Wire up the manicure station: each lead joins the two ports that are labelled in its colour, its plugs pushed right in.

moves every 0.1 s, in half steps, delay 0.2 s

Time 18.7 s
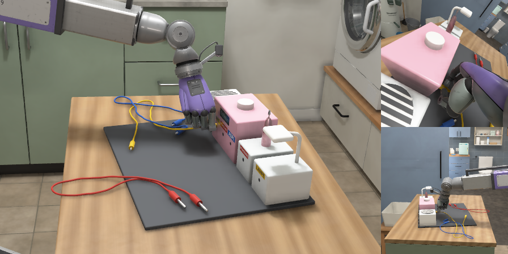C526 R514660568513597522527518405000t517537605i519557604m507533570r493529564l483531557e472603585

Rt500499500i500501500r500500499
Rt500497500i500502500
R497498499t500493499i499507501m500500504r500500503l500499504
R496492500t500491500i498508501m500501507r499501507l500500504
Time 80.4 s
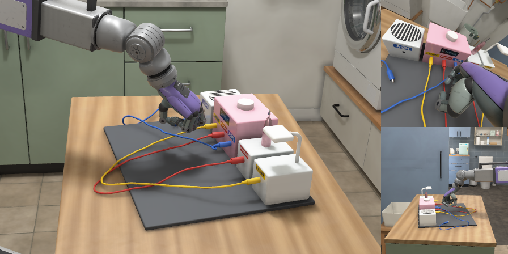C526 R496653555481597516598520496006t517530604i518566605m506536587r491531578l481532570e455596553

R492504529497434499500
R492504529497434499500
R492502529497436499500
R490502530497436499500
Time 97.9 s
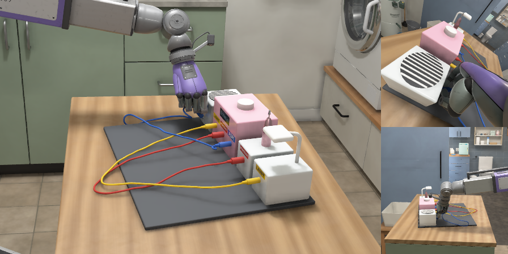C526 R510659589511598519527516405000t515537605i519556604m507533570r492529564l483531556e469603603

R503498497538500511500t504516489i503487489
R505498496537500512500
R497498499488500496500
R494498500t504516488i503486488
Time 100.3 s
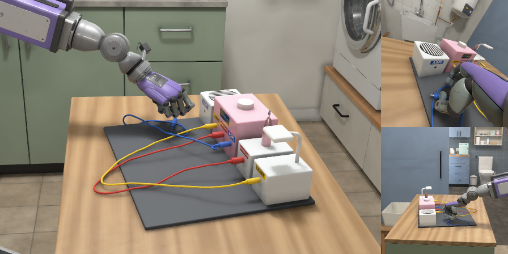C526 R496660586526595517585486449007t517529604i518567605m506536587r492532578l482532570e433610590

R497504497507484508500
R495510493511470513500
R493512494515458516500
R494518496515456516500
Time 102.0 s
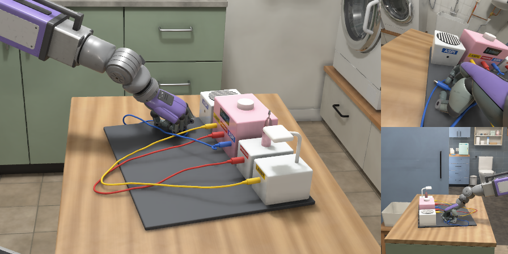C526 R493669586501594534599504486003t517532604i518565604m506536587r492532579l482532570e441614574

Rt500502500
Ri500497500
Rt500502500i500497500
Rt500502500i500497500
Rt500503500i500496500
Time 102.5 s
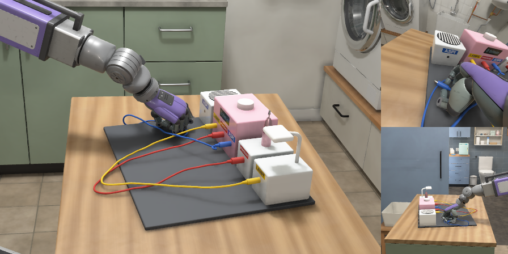C526 R493669586501594534599504486000t517535604i518562604m506536587r492532579l482532570e441614575

Rt500500499i500499500
Rt501503497i501496498m500500498r500499498l500500499
Rt501508495i502492495m501498496r500499496l501499496
Rt501511494i502490494m501498496
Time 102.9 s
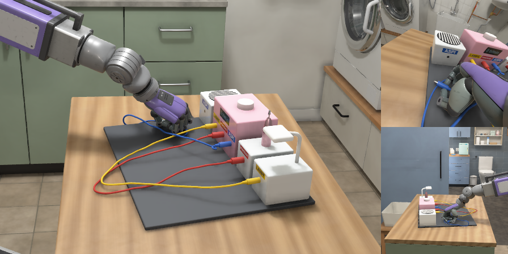C526 R493669586501594534599504486000t517536604i519560604m506536587r492532578l482532570e441614575

Rt501506497i501494497m500498496r500499496l501499496
R500496500501500502500t500504499i500496498m500498496r500499496l501499496
R499490498501502504500t501504499m500498496r500499496
R497480499501506508500m500499496r500499496l501500496
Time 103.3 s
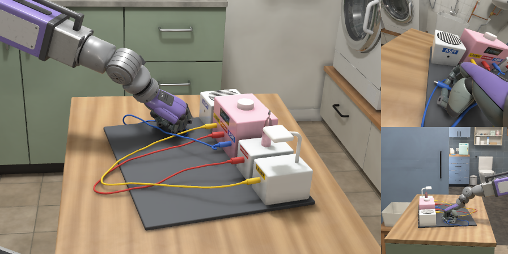C526 R493669586501594534599504486000t517537603i519559603m507533581r492530574l483531564e441614575

R497470499502514512500m500499496r500499496l501500496
R497464499503528514500m500499496r500499496
R497464497501542515500t501506496i501494497m500499496r500499496l500500497
R499472498500550511500t501507496i501493497m500500496r500499496
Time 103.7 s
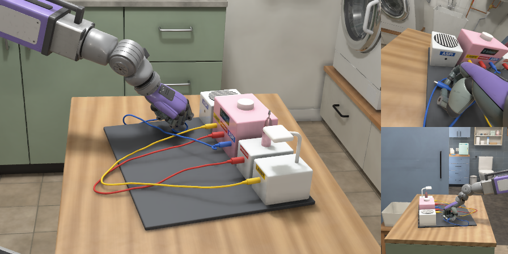C526 R493664586497593536596512476000t518537604i519559603m507532576r492529569l484531560e442608576

R504482499497554508500t501509496i502492496r500500496
R504492499496556506500t501510495i502491495m500500497l500500499
R506496498494558507500t501511494i502490494m500500497r500500497
R506496498493558505500t502511494m500501498r500500497
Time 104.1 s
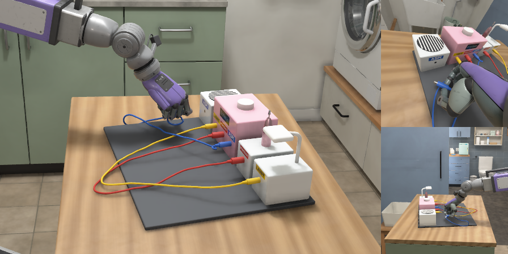C526 R493660586505594535579518441000t517537603i520559604m507532572r492528566l483531557e442604584

R508496499493558505500t502512494i502489493
R508498499495554504500
R511502500498550505500
R509504501497538503500
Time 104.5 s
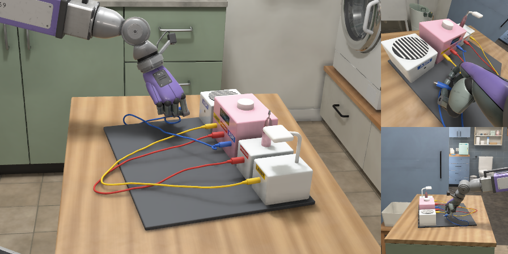C526 R495659585514595528548518414000t517538603i522558604m507533570r492528564l483531556e447603594

R507504502499526503500
R504502500t503509495i499490494m500500499
Rt503506497i498493496
Rt503505498i498495497
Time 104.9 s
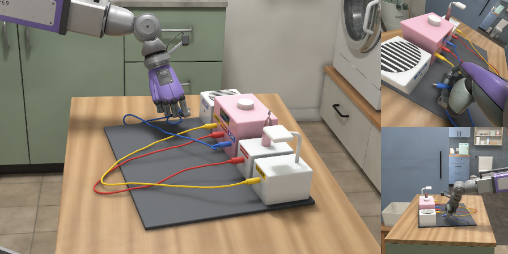C526 R497660585518595524529518406000t516538604i522558604m507533570r492528564l483531556e452603598

hold
hold
hold
hold
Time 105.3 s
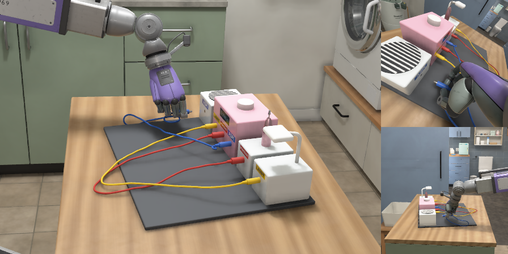C526 R497660585518596524530518406000t518537604i519559604m507533570r492528564l483531556e452603598

R506500504500504500500
R516500507500508500500
R528500511500510500500
R533500513500512500500
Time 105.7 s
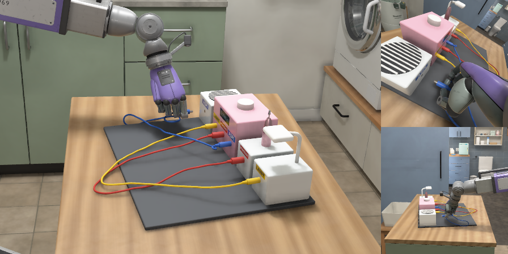C526 R499660586519595523527518405000t518537604i519559604m507533570r492528564l483531556e454603599

R530500512
R522500507499504498500
R514498503
R507498502
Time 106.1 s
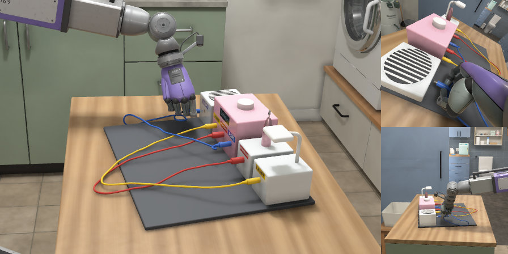C526 R505661588520596522522517404000t518537604i519559604m507533570r492528564l483531556e461604602

Rt502508496i501494497
Rt502509495i501493496
Rt502510494i501492495
Rt502511494i501490495
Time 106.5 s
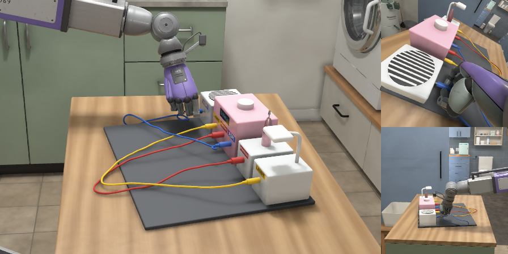C526 R506660589520595522521517404000t518537604i519559604m507533570r492528564l483531556e461604602

Rt503514492i503488493m500500501l501500501
R507498502t504519487i504483488r499501499
R511498502503500501500
R509498501515500505500t504519487
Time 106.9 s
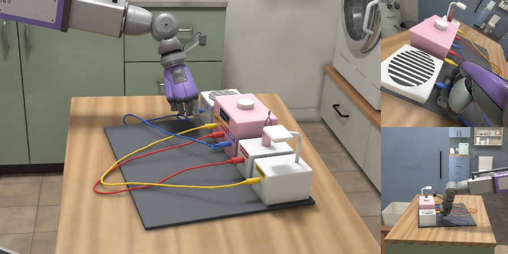C526 R506660589520595522521517404000t517538603i519558604m507533570r492528564l483531556e462604603

R504498500530500510500t504519488i504483487
R506498500537500512500t504518489m500500499l500500501
R506498500538500511500
R506498500537498512500
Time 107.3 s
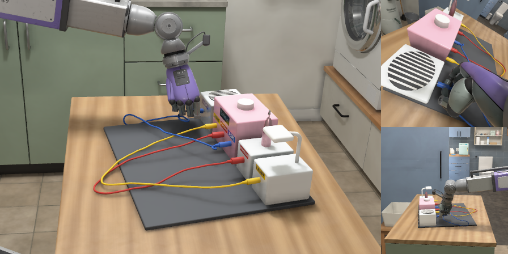C526 R506660589516592537519534408000t517539603i519558603m507532570r492529564l483531556e465602596

R507498502532498511500
R507498502510498503500
R506498504483498494500
R504498505466500490500
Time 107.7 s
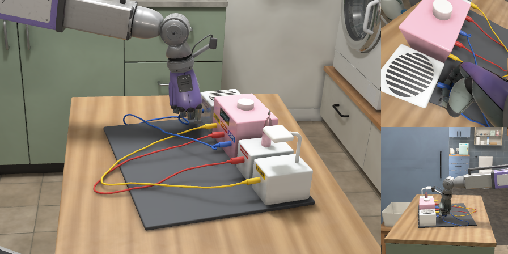C526 R507660589510584554517552416000t516539603i519558603m507532570r492529564l483531557e468601587

R505498507463500488500
R507498506463498488500
R506500504463498488500
R506500504461500487500
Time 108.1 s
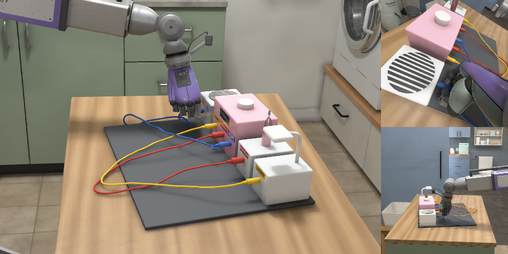C526 R507660589517593532520528406000t516539602i519559604m507532570r492529564l482531557e464602598

R505500507465500488500
R507500506490498497500
R508498503519498505500
R507498502534500510500
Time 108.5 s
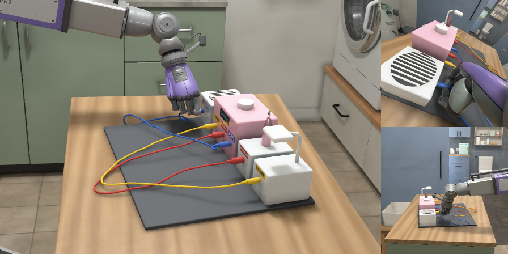C526 R507660588522596516521511403000t516539602i519559604m507532570r492529564l482531557e462606606

R507498502537500512500
R506498500537498512500
R504498500537498512500
R504498500537498513500
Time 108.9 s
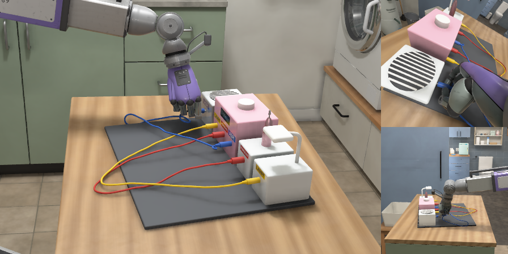C526 R507660589516591537519534408000t517539602i519559604m507532570r492529564l482531557e466602596

R504496500537498512500
R504496500524498508500
hold
hold
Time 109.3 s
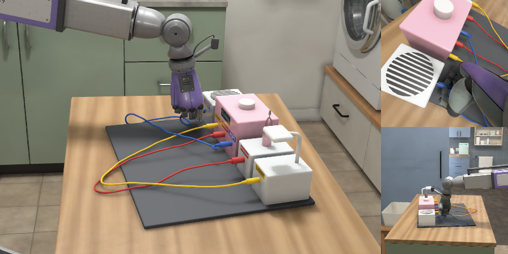C526 R507660590509582557516555418000t517539602i519559604m507532570r492529564l482531557e470601586

hold
hold
R502498499
hold
hold
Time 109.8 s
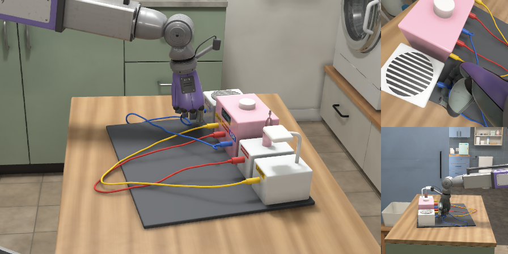C526 R508660590509581558516556419000t517539602i519559604m507532570r492529564l482531557e470601586

hold
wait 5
Rt503515491i504483489r500500498l501500500
Rt502511494i503487492
Rt501507497i502491495l501500499
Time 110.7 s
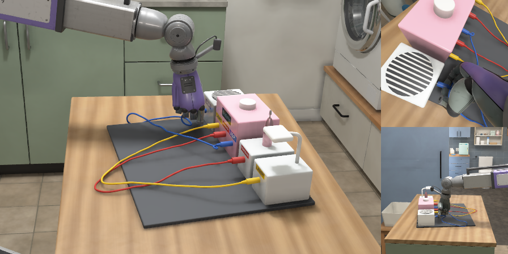C526 R508660590509581558517556419000t517539602i519559604m507532570r492529564l483531557e470601586

Rl501500500
R497498499t501508496
R495498498l501500501
R493498498
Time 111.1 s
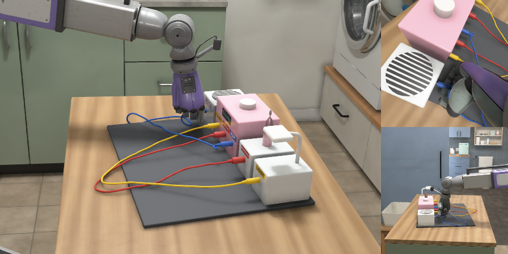C526 R508660590509581558517556419000t517538603i519559604m507532570r492529563l483531556e470600585

Rt501510495i501489493
Rt502512494i502488492
Rt501509496i502490494
R499498498
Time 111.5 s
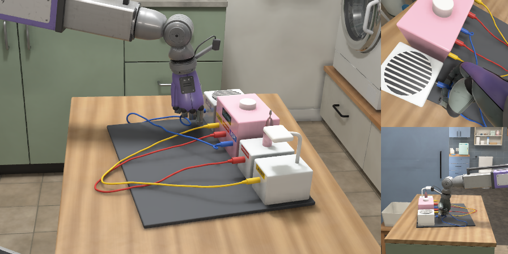C526 R507660590509581558517556419000t517538603i519559604m507532570r492529563l483531556e470600585

R497498499
R495498498
R490498495497500499500
R483498494495500498500
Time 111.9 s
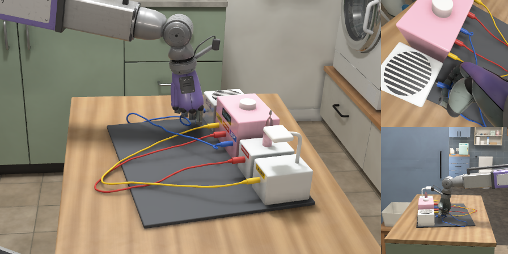C526 R507660590509581558517556419000t517538603i519559604m507532570r492529563l483531556e469600585

R479498495488498496500
R479498495480496493500
R481498495473496491500
R481498495469496491500
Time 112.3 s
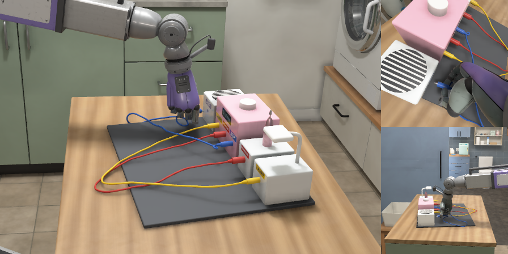C526 R504660589510584553518550416000t517538603i519559604m507532570r492529563l483531556e464600588

R481498496468496489500t502510495
R481498496470496488500t503512493i503488492
R486498497475496490500t503514492i503486491
R490498497483496494500t503515490i504485489
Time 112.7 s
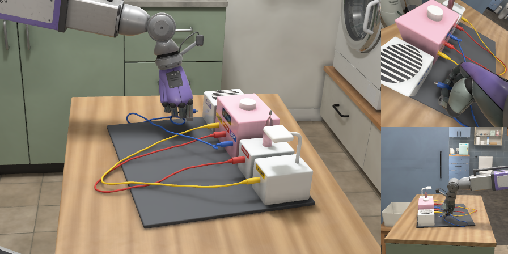C526 R500660587515593534524530408000t517538603i519559604m507532570r492529563l483531556e457602596

R495498498490498495500t502514491i503486490
R495500498495500498500t502510495i502490494
R497500499t502508496i502491495
hold
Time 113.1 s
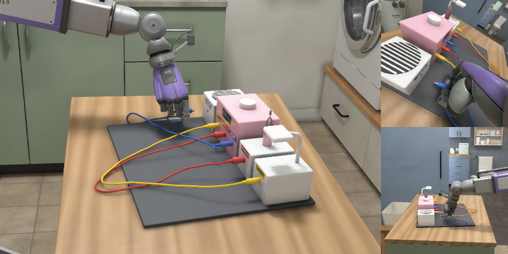C526 R499660586519595523527518405000t517539602i519559604m507532569r492529563l483531556e454603599

hold
hold
R497508499493500498500
R497518499488500496500
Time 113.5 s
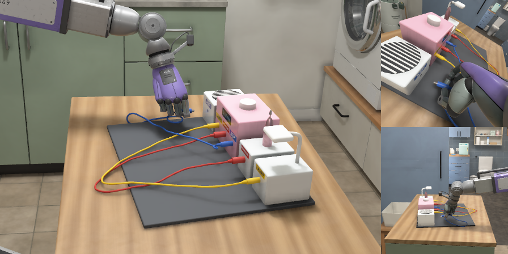C526 R499660586519596523527517405000t517538603i519559604m507532570r492529563l483531556e454603599

R500530500483500496500
R500534500483500494500
R498528501488500496500
R497516499495500498500t501508496r500500499l500500502
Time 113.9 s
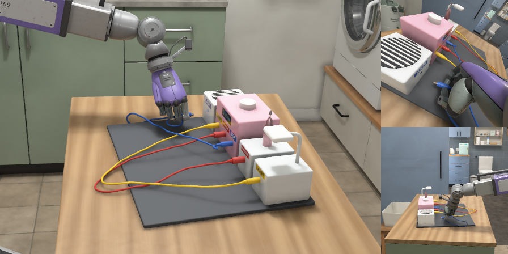C526 R499665586521597514528508404000t517538603i519559604m507532570r492529563l483531556e453610604

Rt501504498i501494496m500500504r500500503
R499500498t500498500i499501499m500501511r499501509l500500508
Rt500493502i499506501m500504512l500501509
Rt500492503i499506501m499504513r500501505l500502511
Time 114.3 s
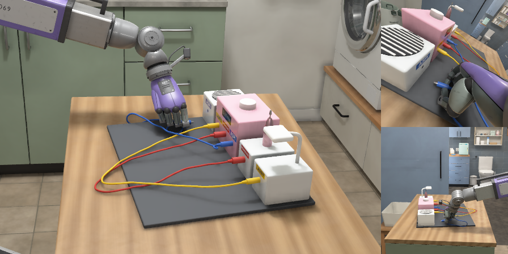C526 R499668586522597510528504404000t517538603i520559604m507532572r492529565l483531557e452613605

Rt500493502i499505501m499501506r500501503
Rt500497500i499502500m500501504r500501503l500501506
Rt500499499m500501502r500501503
Rr500501503
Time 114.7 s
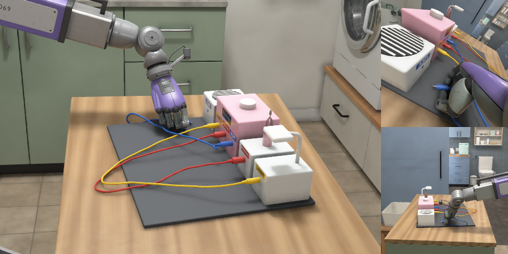C526 R499668586522597510528504404006t517530605i518566605m506535585r492530575l482532568e452613605

Rt500501499
hold
hold
R499492498502490499500
R499486496502478499500
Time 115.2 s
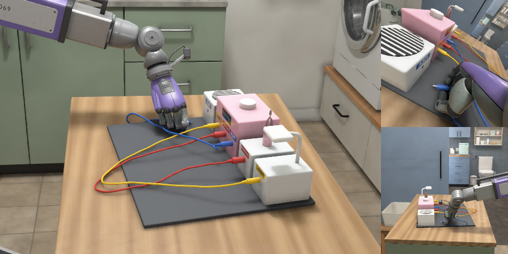C526 R499668586522597510528504404006t517530604i518566605m506536587r492532578l482532571e452613605

R498476494506464500500
R498470494508454499500i500499500
R500472494507458497500
R500480496506470498500
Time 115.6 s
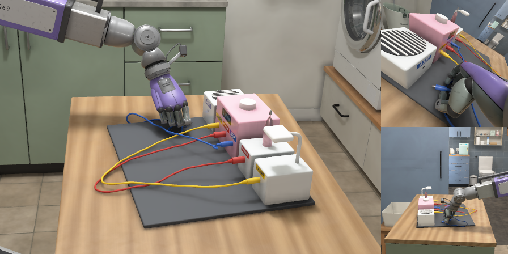C526 R499665586520597517545507411006t517530604i518566605m506536587r492532578l482532571e448608598

R499488498504484499500
hold
hold
hold
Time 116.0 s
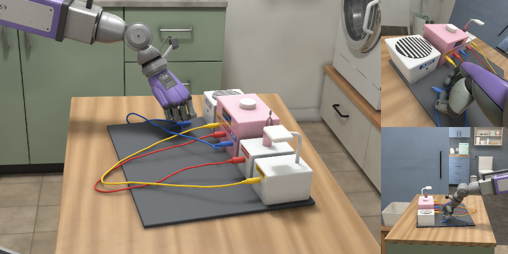C526 R499661585517596524561509421005t517530604i518565605m506536587r492532578l482532571e446606594

hold
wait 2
R500508500497500499500
R500518500495500498500
R500530500494500496500
